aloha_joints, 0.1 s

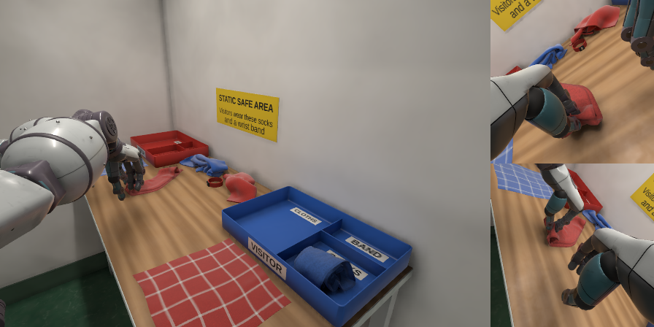R joints 41 46 -60 121 40 -60 20, 510 -54 96, 0 0 -100, 70 71 1, 42, tips 21 26 153, 30 89 155, 6 89 155. L joints 14 25 -27 118 8 -77 31, 558 131 51, 2 -1 -100, -100 7 -2, 2, tips 21 -41 154, 30 -62 155, 6 -64 153. Torso joints 569. Base. Camera 382 -884 477, 54 76 -36, 82 -57 1
[0.236, 0.442, -0.463, 2.053, 0.144, -1.346, 0.540, 0.02, 0.021, -0.041, 0.154, 0.030, -0.062, 0.155, 0.006, -0.064, 0.153, 0.713, 0.799, -1.048, 2.110, 0.695, -1.050, 0.355, 0.36, 0.021, 0.026, 0.153, 0.030, 0.089, 0.155, 0.006, 0.089, 0.155, 0.569, 0.000, 0.000, 0.000]

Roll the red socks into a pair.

[0.273, 0.428, -0.462, 2.032, 0.179, -1.411, 0.532, 0.00, 0.025, -0.079, 0.139, 0.028, -0.039, 0.145, 0.007, -0.057, 0.149, 0.713, 0.799, -1.048, 2.110, 0.696, -1.049, 0.355, 0.36, 0.021, 0.026, 0.153, 0.030, 0.090, 0.155, 0.006, 0.089, 0.154, 0.569, 0.000, 0.000, 0.000]
